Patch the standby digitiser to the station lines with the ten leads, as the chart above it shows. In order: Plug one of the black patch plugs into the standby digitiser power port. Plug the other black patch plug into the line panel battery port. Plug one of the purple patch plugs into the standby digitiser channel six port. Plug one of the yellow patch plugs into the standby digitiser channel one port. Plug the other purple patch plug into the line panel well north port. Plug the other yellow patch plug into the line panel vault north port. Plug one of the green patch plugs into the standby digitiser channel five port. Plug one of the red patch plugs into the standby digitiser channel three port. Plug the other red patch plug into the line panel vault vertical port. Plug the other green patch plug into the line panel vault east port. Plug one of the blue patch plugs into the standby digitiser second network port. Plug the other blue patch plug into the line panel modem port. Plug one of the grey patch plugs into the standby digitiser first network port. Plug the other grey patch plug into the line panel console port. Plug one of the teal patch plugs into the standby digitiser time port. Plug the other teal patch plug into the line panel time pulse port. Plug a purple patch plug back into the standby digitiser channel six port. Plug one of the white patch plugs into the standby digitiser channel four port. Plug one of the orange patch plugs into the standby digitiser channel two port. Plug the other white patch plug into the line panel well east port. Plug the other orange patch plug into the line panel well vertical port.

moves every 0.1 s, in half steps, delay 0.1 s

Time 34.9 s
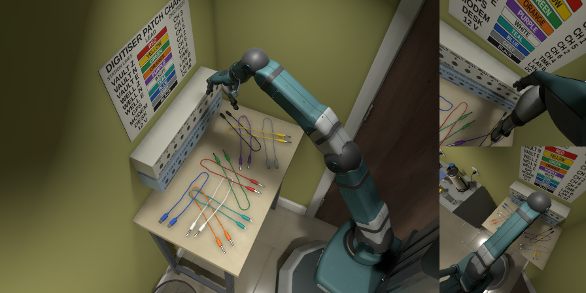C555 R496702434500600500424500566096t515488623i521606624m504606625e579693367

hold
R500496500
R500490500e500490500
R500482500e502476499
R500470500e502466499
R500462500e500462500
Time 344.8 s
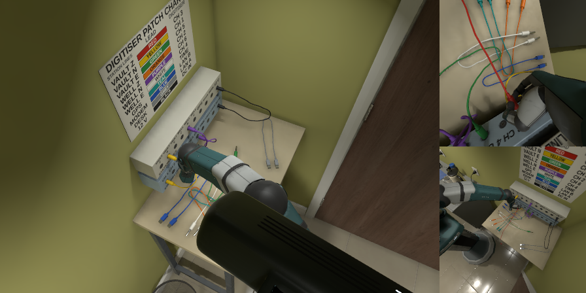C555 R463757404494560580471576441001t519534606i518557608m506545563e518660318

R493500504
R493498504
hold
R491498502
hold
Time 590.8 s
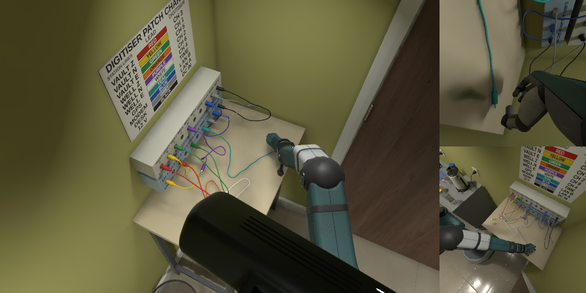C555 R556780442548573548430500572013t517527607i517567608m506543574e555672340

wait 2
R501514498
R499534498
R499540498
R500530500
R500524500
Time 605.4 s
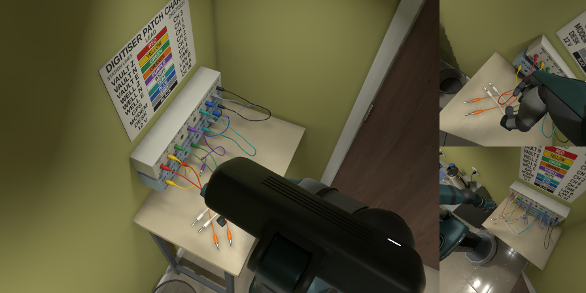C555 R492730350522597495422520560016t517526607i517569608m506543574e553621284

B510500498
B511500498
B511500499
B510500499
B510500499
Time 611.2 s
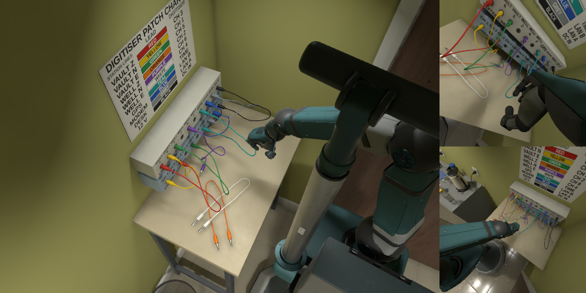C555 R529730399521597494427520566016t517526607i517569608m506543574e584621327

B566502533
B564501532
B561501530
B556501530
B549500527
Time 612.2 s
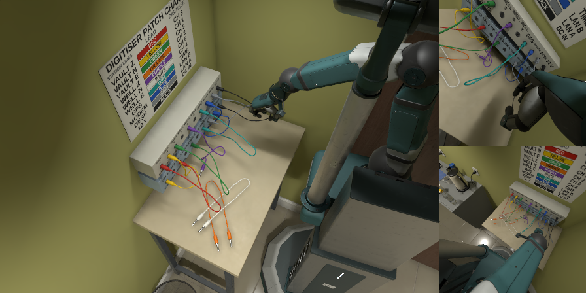C555 R535730434522597498415520549016t517526607i517569608m506543574e603621377

B500499517
B499499534
R498500499 B499499549
B500499559
B500499565
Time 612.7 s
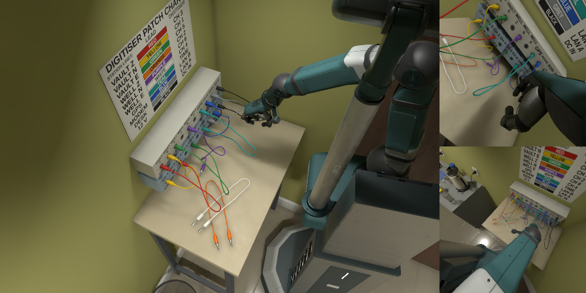C555 R526730425522597501410520539016t517526607i517569608m506543574e601621377

B500499567
B500499562
B500499553
B500499541
B500499525
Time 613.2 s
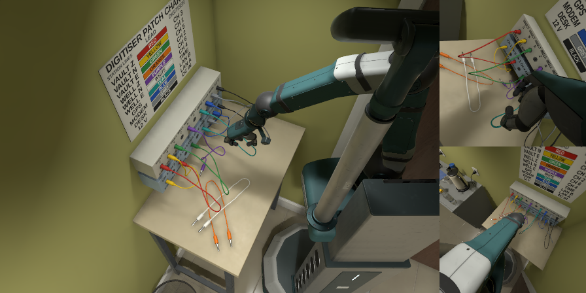C555 R512730404522597506404520518016t517526607i517569608m506543574e596621374

hold
R502500501
hold
hold
R500500500
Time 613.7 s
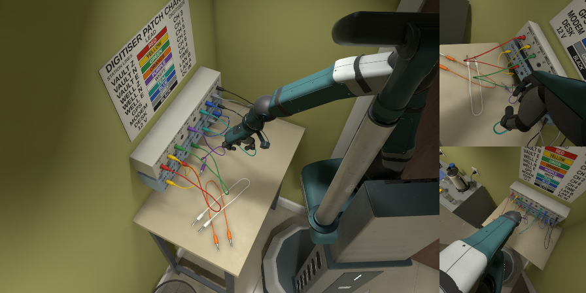C555 R510730401521597507403520515016t517526607i517569608m506543574e595621373

hold
hold
hold
R502522501505492503500 B500500500
R504550501512484509500
R506582502519476515500
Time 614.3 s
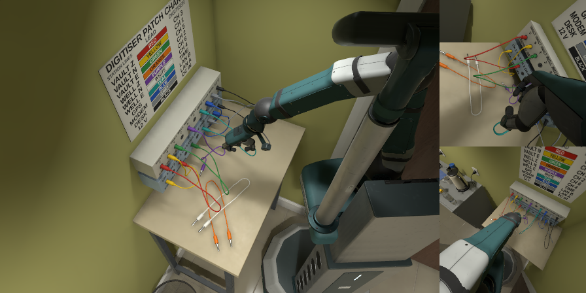C555 R511736401518598512402517510016t517526607i517569608m506543574e593621374

R505608503526470519500
R505622503528468520500
R503628503528472518500
R497626503521480514500
R489622503514486508500
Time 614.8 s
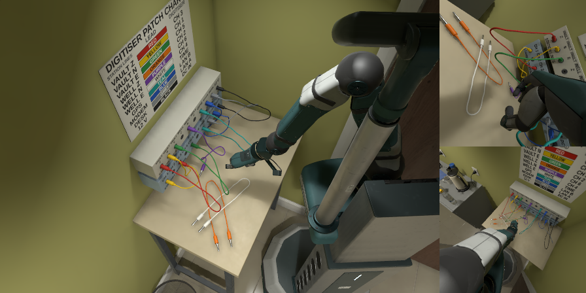C555 R511764403498594535401502488016t517525607i517569608m506543574e574629380

R475608508509492504500
R460588512
R446558517
R435530518
R433510518499500502500
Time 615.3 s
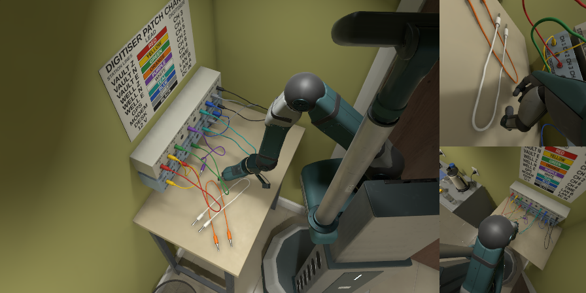C555 R500788407494592539401501484016t517525607i517569608m506543574e548650389

R436502516
R438500515500498500500
R443498512
R459498508
R472498505
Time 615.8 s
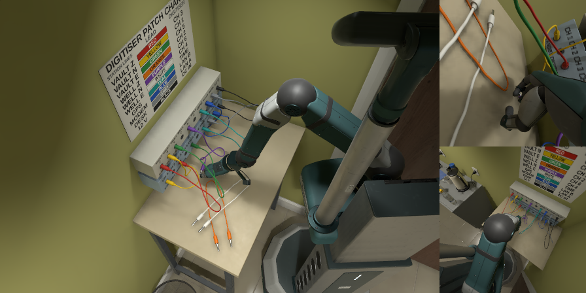C555 R483789411494592539402501483016t517525607i517569608m506543574e544656389

R487498503
hold
hold
hold
hold
R491500504
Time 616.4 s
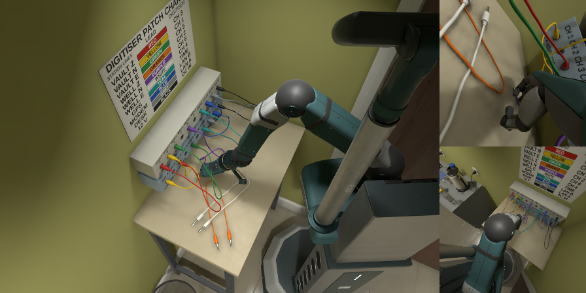C555 R481788412493592539402500483016t517525607i517569608m506543574e544657389

R479500509
R469500517500502500500
R461500521498504501500
R467504523494510500500
R477508523490514499500
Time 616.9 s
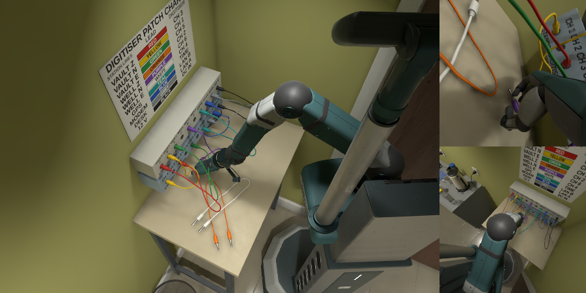C555 R474788415494592539401500484016t517525607i517569608m506543574e542659391

R492508525490516499500
R502508523490516499500
R506506518494510500500
R505502512498506499500
R502500507
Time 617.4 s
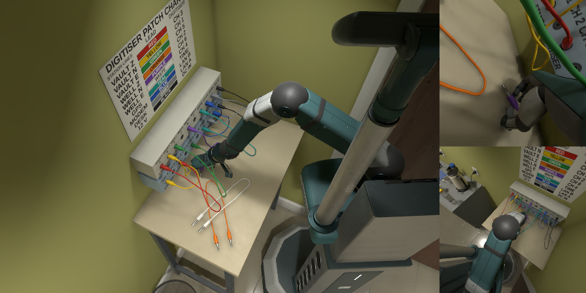C555 R472791421499595531400500497016t517525607i517569608m506543574e541663394

hold
hold
hold
hold
hold
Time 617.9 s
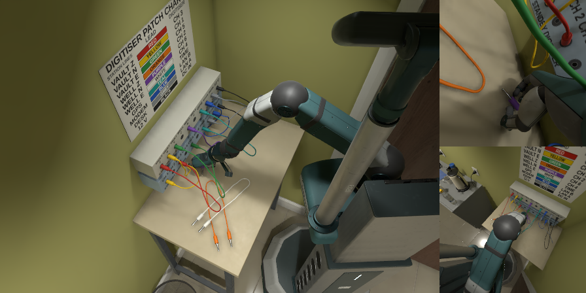C555 R472791422499595531400500498016t517525607i517569608m506543574e541663394

hold
R502498509518484503500t500505500i500495500
R502496517532470504500
R500496515524478502500i500495500
Rt501502500i501495500
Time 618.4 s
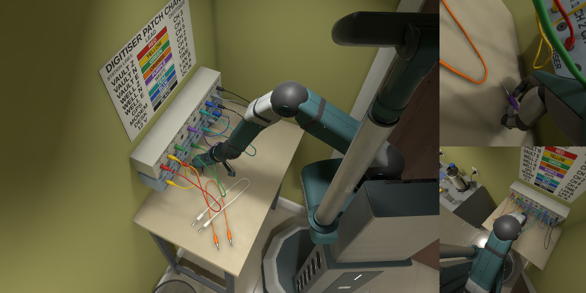C555 R472790424494591542401499487011t517529607i517566608m506543574e541663395

Ri501495500
Rt500497500i501495500
Ri500495500
Rt499496500i500495500
Rt500498500i501495500
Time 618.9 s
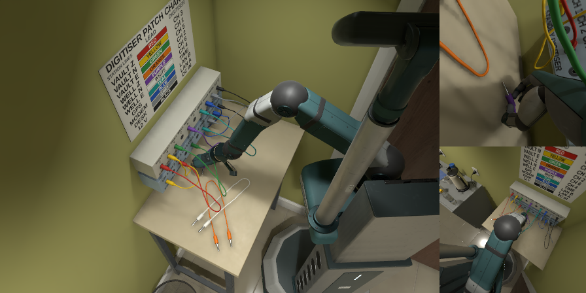C555 R472790425492589545401500483007t517529607i518559608m506543574e541663395

Ri501494500
Rt500501499i500499499
Rt500504499i500498498m500500499
Rt501507498i501497497m500500497
Ri501495497
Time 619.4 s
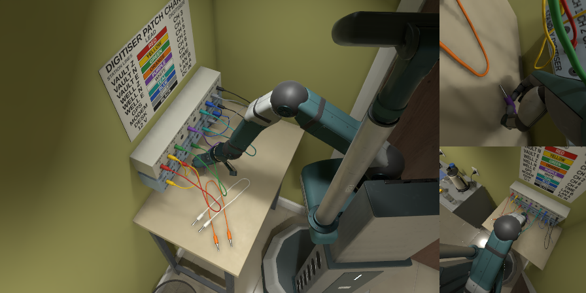C555 R472790425492589545401500483006t517528606i519554608m506543574e541663395

Rt501505498i501494497m500500497
Rt500504497m500500497
Rm500500497
Rm500500497
hold
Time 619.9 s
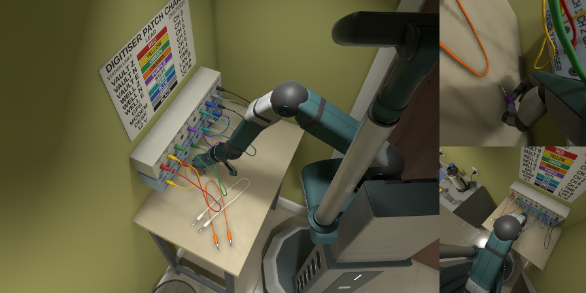C555 R472790425492589545401500483003t518531607i519555608m507544569e541663395

Rm500500497
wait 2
Rm500501497
R505500497
R509502496
R511502497
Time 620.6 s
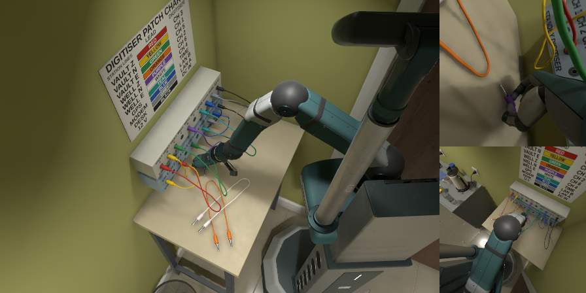C555 R473790424492589545401500483004t518531607i519555608m507544563e542663395

R511500497
R511500497
R510500494
R510500494
R511502497
